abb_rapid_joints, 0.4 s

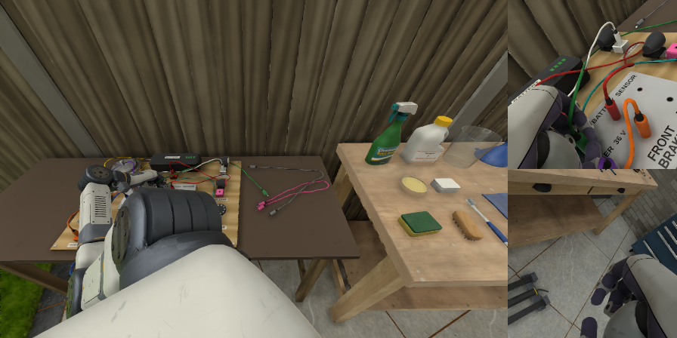R joints -46 70 67 124 79 -79 16, 392 -475 1090, 0 0 -100, 100 0 0, 6, tips 18 32 106, 18 62 108, 7 44 74, -10 40 66, -22 39 59. L joints -37 18 91 83 82 -81 -50, 45 680 855, 27 -11 -96, -85 -50 -18, 0, tips 18 -40 106, 20 -50 107, 6 -46 60, -10 -44 55, -22 -42 51. Torso joints 731. Base. Head 58 43. Camera 93 65 1448, 38 62 -69, 85 -52 0
T_ROB_R: MoveAbsJ [-45.6,69.7,67.5,124.3,78.9,-79.0,15.6], vmax, fine, tool0;
T_ROB_R: g_MoveTo 6.5;
T_ROB_R: Set_thumb [18.1,31.5,106.2];
T_ROB_R: Set_index [18.2,62.4,107.9];
T_ROB_R: Set_middle [6.6,43.5,73.9];
T_ROB_R: Set_ring [-9.8,40.3,66.0];
T_ROB_R: Set_little [-21.5,39.5,59.4];
T_ROB_L: MoveAbsJ [-37.0,17.9,91.5,83.2,82.3,-80.7,-50.1], vmax, fine, tool0;
T_ROB_L: g_MoveTo 0.0;
T_ROB_L: Set_thumb [18.1,-39.8,106.3];
T_ROB_L: Set_index [19.8,-49.9,107.2];
T_ROB_L: Set_middle [6.5,-46.0,60.2];
T_ROB_L: Set_ring [-9.7,-43.5,55.4];
T_ROB_L: Set_little [-22.2,-41.9,50.7];
Set_torso [731.3];
Set_base [0.0,0.0,0.0];
Set_head [58.4,43.5];

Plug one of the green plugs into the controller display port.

T_ROB_R: g_MoveTo 6.7;
T_ROB_R: Set_thumb [18.0,31.3,106.3];
T_ROB_R: Set_index [18.2,62.0,107.4];
T_ROB_R: Set_middle [6.6,43.9,73.6];
T_ROB_R: Set_ring [-9.8,40.2,65.6];
T_ROB_R: Set_little [-21.5,39.5,59.2];
T_ROB_L: MoveAbsJ [-36.3,18.3,90.6,80.1,81.9,-80.2,-52.0], vmax, fine, tool0;
T_ROB_L: Set_thumb [18.1,-46.6,103.2];
T_ROB_L: Set_index [20.3,-45.3,104.8];
T_ROB_L: Set_middle [6.5,-44.7,63.0];
T_ROB_L: Set_ring [-9.8,-43.7,55.2];
T_ROB_L: Set_little [-21.7,-41.5,51.0];
Set_torso [730.4];
Set_head [58.3,43.5];
